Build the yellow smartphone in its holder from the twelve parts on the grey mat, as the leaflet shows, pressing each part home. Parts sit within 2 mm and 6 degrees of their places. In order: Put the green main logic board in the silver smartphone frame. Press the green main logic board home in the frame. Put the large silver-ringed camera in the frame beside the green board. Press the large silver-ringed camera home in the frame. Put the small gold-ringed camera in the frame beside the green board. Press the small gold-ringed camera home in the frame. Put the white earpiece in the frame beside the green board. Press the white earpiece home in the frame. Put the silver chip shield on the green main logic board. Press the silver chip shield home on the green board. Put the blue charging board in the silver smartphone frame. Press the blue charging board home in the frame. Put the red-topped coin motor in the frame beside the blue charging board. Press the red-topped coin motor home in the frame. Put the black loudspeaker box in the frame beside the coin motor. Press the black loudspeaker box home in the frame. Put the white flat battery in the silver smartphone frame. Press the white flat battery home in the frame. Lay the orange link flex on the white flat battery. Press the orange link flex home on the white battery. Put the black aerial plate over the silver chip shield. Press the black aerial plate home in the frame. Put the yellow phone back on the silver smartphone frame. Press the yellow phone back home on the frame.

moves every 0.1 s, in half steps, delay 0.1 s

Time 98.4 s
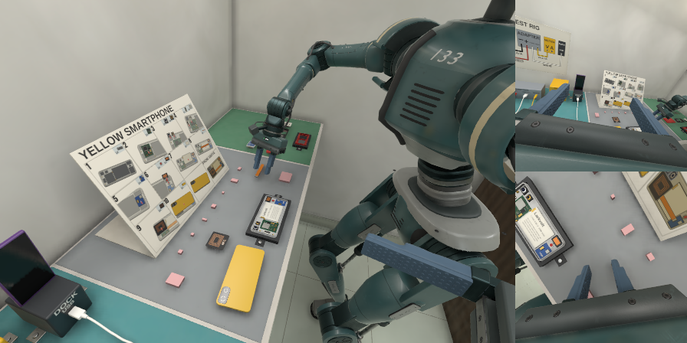C535 R509624427482594472416500554037e560542498 L518544274416507554554496584110e610591275

R497504536500464500500
R497504534500468500500
R496502532500474500500
R496502530500482500500
R497504526
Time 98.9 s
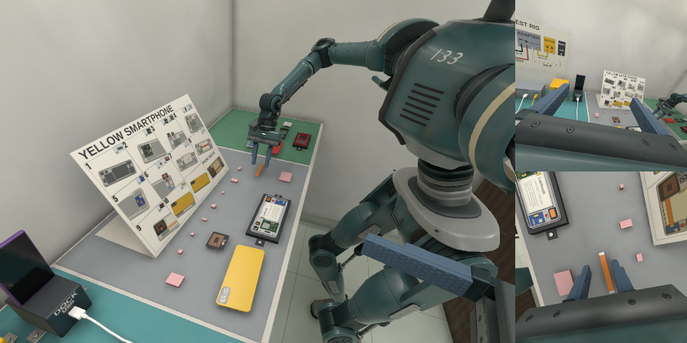C535 R508625436490594468405500530037e563540500 L518544274416507554554496584110e610591275

R499502514
hold
R500500500
hold
R500504500500498500485
R502516500e491496496
